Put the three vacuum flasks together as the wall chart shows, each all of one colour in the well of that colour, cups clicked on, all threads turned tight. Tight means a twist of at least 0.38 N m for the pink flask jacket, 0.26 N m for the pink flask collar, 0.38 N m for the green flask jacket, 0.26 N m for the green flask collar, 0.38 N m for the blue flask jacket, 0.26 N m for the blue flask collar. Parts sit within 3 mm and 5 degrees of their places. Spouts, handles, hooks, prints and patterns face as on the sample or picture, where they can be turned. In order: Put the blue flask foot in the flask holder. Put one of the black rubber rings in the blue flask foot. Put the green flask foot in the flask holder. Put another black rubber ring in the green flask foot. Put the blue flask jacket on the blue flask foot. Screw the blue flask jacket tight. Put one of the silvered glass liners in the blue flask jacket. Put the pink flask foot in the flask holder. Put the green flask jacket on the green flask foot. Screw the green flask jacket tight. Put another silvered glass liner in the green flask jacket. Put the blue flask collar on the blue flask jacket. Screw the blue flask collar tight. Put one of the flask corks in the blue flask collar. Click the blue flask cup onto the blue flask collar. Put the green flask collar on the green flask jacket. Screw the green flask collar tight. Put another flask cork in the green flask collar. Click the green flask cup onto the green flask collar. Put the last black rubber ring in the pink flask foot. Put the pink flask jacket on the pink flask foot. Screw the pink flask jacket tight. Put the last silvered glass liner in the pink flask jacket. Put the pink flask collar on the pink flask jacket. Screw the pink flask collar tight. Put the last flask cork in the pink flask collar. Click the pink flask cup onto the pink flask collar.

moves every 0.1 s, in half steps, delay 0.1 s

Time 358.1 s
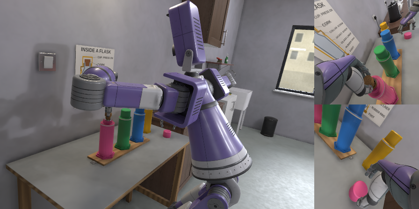C514 R534621590500600500404500528069t515505624i524589625m506589625r490541566e617528580 L447578496500600499523499403025t515473624i524433625m506433625r489457555e452531398

L500518500
L500524498
L500530498
L500534498
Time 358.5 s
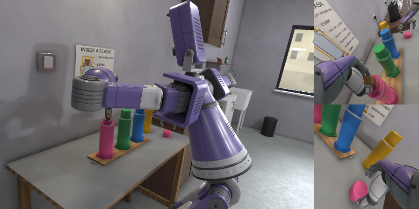C514 R535621590499600500404499528069t515505624i524589625m506589625r490541566e617528580 L447580496499600500523500403025t515473624i524433625m506433625r489457555e452532398

L500536498
L500536496
L500534496
L500532496
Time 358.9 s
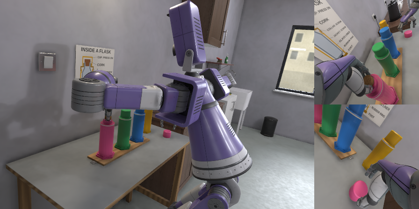C514 R535621590499600500404499528069t515505624i524589625m506589625r490541566e617528580 L447583496499600500523501403025t515473624i524434625m506434624r489457555e452533398

L500532496
hold
hold
R496514502
R496528502500500498500t500503500i500497500m500497500
